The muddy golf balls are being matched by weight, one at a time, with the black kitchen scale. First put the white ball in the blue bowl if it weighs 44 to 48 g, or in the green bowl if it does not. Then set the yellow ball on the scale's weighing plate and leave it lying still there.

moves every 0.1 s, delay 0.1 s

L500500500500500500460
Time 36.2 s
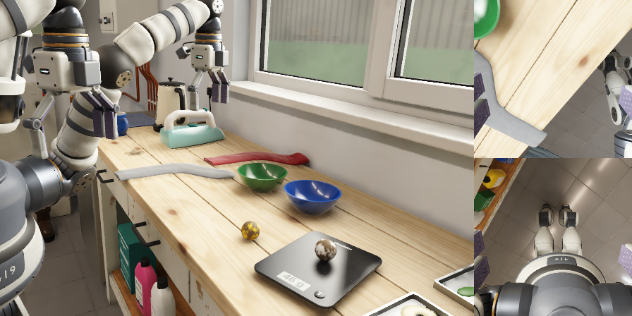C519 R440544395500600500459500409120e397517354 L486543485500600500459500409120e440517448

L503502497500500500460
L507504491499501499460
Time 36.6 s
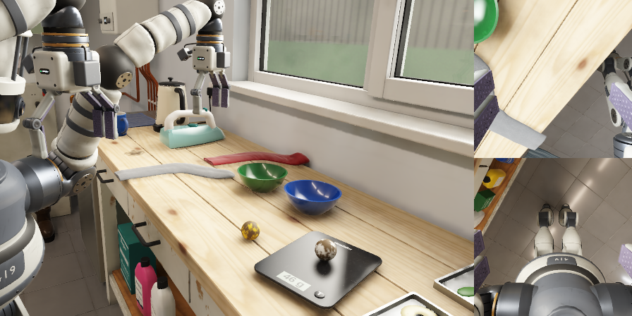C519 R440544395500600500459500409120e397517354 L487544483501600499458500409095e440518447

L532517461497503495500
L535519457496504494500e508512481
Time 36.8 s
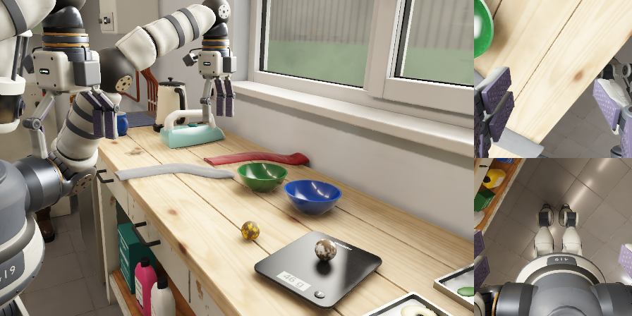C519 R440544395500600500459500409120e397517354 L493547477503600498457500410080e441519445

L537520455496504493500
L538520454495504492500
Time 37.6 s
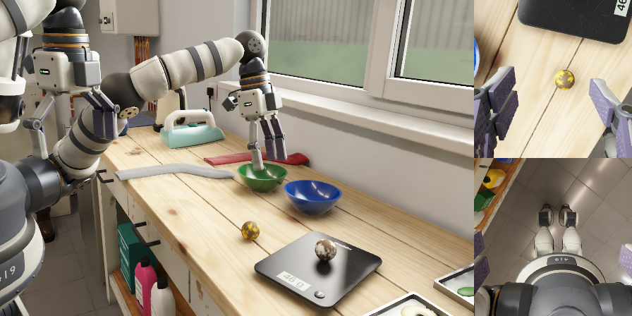C519 R440544395500600500459500409120e397517354 L523563442521597485446499416072e448529434

L537527457495505491500
L536530460495504492500
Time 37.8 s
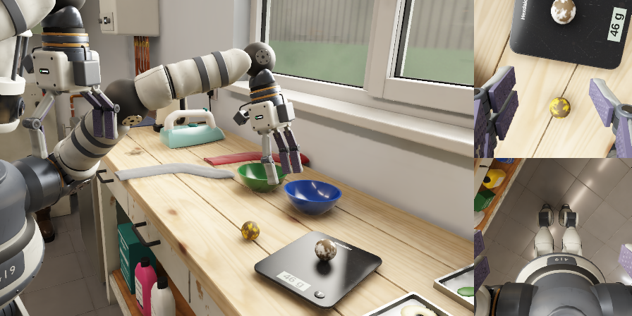C519 R440544395500600500459500409120e397517354 L530568434526595482443500418072e451532432

L531531466496503493500
L525531475497502494500
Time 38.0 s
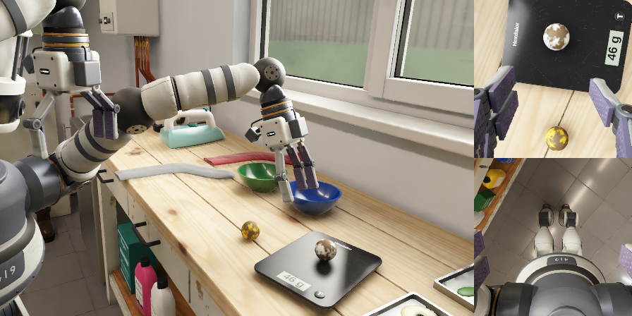C519 R440544395500600500459500409120e397517354 L537574426530593478441500419072e454536431

L517526484498502495500
L511519491e505512493
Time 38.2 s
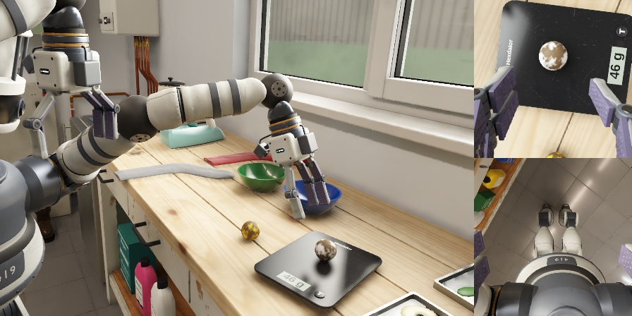C519 R440544395500600500459500409120e397517354 L541580422532592477440501420072e456540430

L505511496499501498500e501506495
Le500503497
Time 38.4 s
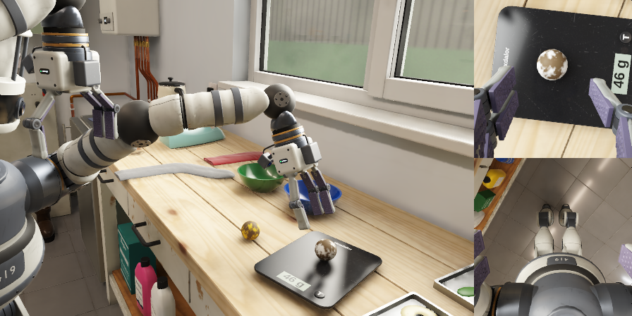C519 R440544395500600500459500409120e397517354 L543583420533591476439501420072e457542429

L501501500
L500500500
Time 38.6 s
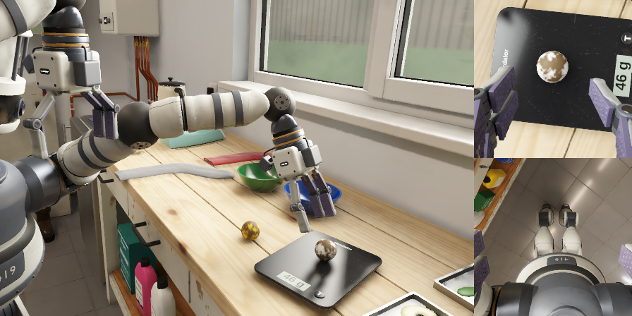C519 R440544395500600500459500409120e397517354 L543584420534591475439501421072e457543428

hold
L500501500
